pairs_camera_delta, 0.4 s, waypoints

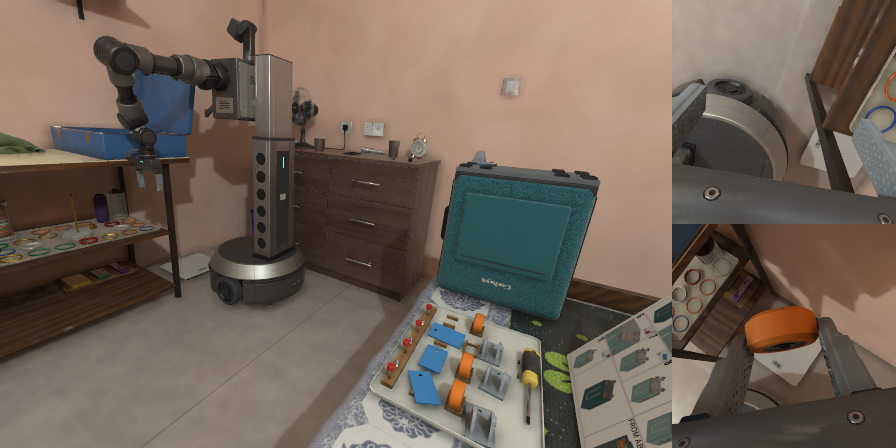R -794 -694 1901, -67 74 8, -23 -31 92, 49. L -804 -163 1322, -6 95 30, -90 -18 41, 110. Base. Camera 959, 6 -95 -29

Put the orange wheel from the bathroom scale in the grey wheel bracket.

R: position x=-1 y=+0 z=-1 rotation rx=+0.1 ry=+0.0 rz=+0.0 grip=-10 | L: position x=-1 y=+1 z=+0 rotation rx=+0.1 ry=+0.0 rz=+0.0 | base forward=-74 left=+6 turn_left=-9.9
